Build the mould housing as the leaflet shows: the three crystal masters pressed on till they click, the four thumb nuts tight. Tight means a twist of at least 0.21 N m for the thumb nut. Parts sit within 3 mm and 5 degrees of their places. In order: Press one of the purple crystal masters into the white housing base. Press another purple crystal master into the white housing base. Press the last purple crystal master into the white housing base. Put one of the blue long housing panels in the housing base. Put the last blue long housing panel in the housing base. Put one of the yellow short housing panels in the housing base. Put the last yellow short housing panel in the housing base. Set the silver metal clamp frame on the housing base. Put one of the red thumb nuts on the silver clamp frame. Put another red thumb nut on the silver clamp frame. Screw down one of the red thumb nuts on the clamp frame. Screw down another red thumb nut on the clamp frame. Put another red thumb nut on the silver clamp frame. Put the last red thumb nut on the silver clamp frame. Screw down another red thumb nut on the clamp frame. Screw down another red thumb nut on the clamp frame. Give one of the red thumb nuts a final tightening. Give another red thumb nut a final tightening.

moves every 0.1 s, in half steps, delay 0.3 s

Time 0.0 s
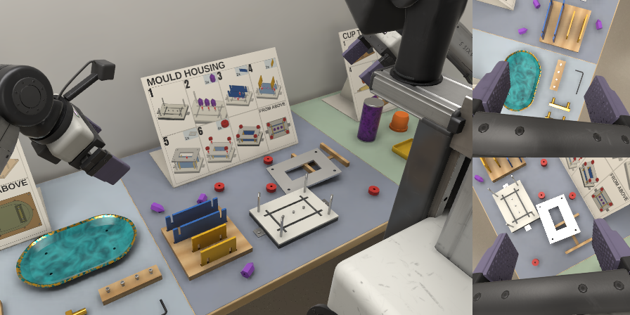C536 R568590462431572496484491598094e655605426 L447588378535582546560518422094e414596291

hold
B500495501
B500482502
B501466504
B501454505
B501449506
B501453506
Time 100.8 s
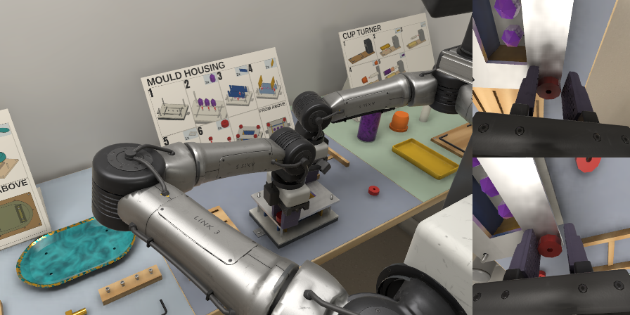C536 R540652441500600499462501592033e620596451 L527652405499600500539500408031e461588360

R508500506501502502500 L491502496499504498500
R518500506501506502500 L480502495499508498500
R520500507502508499500 L478502495500508500500
R514500505502506499489 L487500499500508500489
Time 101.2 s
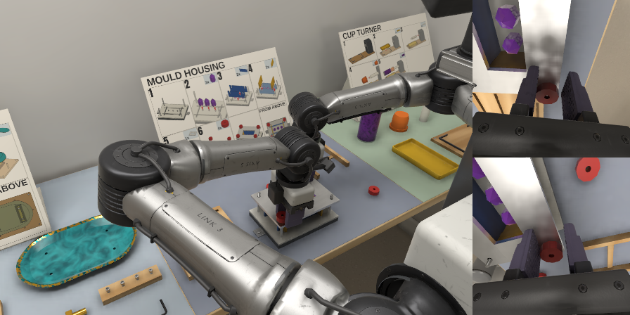C536 R540652441500600499463500593031e620596451 L526652404500600500536500407031e461589360

R507500502500504500500
R502500501
hold
hold
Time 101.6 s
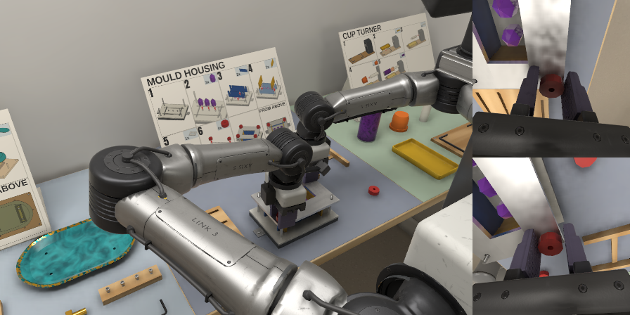C536 R543652442500600500467500594027e624596452 L524652404500600500532500405027e459589357

R501500502500500500493
R501500502500508500500 L500500500500508500500
R501500502500544500500e496492499 L500500500500544500500
R499500502500584500500 L500500500500586500500
R499500502502606499500 L500500500500608500500e500500500
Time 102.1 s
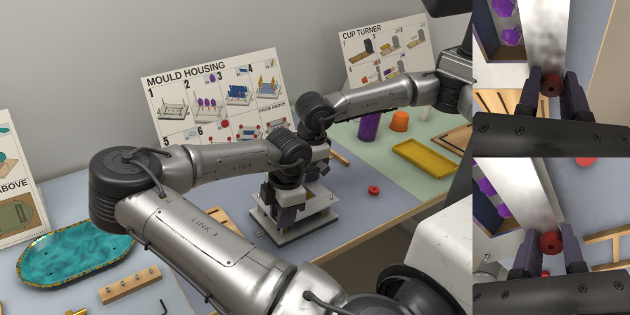C536 R543652442500600500467500595027e624596452 L524652404500600500532500405026e459589357

R499500502502604499500 L500500500500604500500
R499500502500568500500 L500500500500566500500
R499500502500528500500 L500500500500526500500
hold
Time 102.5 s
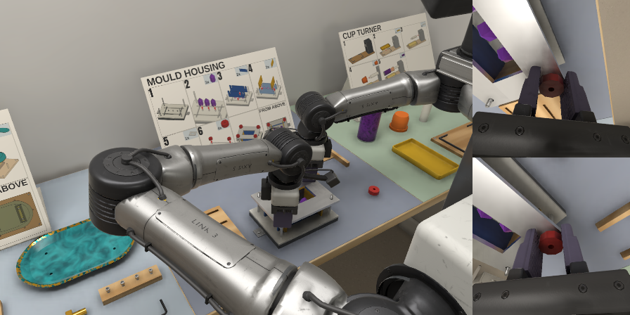C536 R543652442500600500525500597027e623595452 L524652404500600500473500404027e459589357

R501500502
R501500502500510500500 L500500500500508500500
R501500502500542500500 L500500500500540500500
R501500502500570500500 L500500500500570500500
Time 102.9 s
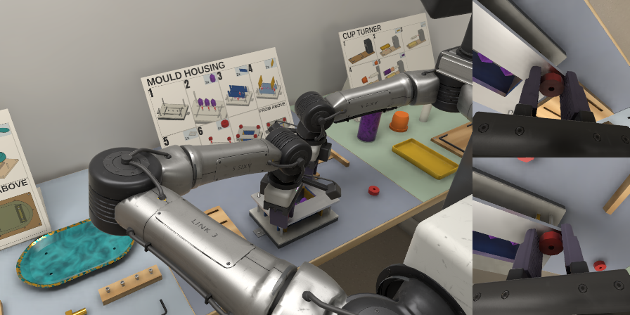C536 R543652442500600500544500590027e623595452 L524652404500600500455500411027e459590357

R501500502502554499500 L499500498500554500500
R501500502502522499500
L499500498501504502504
R501500502500504500504
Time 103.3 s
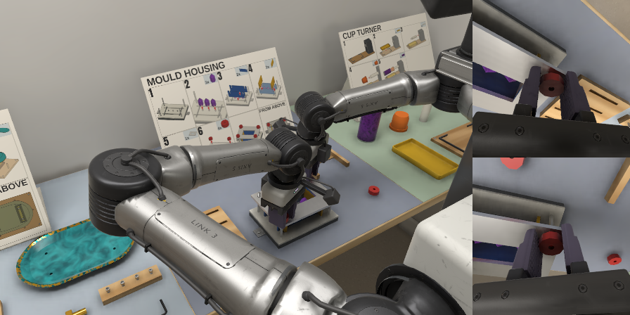C536 R543652442500600500569500572027e623595452 L524652404500600500429500429027e458590357

hold
hold
hold
hold
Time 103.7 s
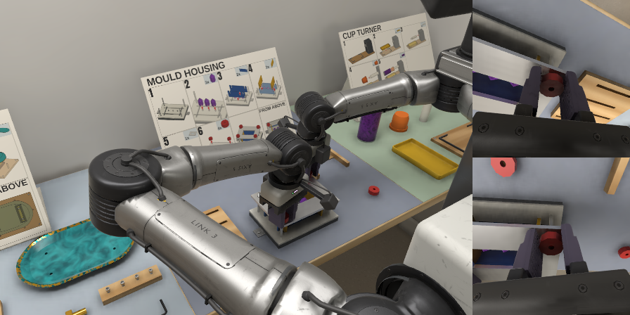C536 R543652442500600500572500569026e623595452 L524652404500600501427500432026e459590357

hold
hold
R501500502500502500510
R501500502500502500506
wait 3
